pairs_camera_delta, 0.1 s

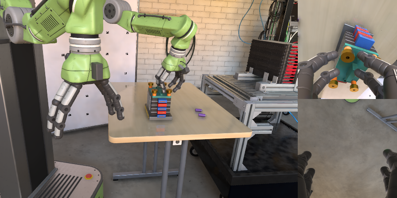R -134 47 493, -5 94 33, 74 -19 65, 126, tips 18 -74 147, 18 74 147, -18 74 147, -18 -74 147. L 79 -49 940, -18 81 56, -89 10 -44, 34, tips 19 25 147, 18 -25 147, -18 -22 145, -18 22 145. Base. Camera 1099, 5 -94 -33

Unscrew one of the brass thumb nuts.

R: position x=+0 y=+0 z=+0 | L: position x=+8 y=+0 z=+2 rotation rx=-1.9 ry=+29.8 rz=+10.4 grip=+1 thumb thumb_x=+0 thumb_y=+0 thumb_z=+0 index index_x=+0 index_y=-1 index_z=+0 middle middle_x=+0 middle_y=-2 middle_z=+1 ring ring_x=+0 ring_y=+2 ring_z=+1 | base forward=+0 left=+0 turn_left=+0.0
